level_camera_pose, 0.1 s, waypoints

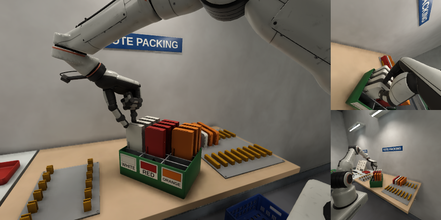R -131 188 587, 31 95 -7, 51 -10 86, 10, tips 22 44 177, 24 89 178, 10 62 93, -14 60 82, -31 58 75. Base. Camera 395, 0 24 97, 100 -2 0
R467547397531595493551490586010t500500500i500500500m500500500r500500500l500500500 B500500500

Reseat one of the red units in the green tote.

R467543397531595494551489585011i498501500m499499510r500498507l501498507
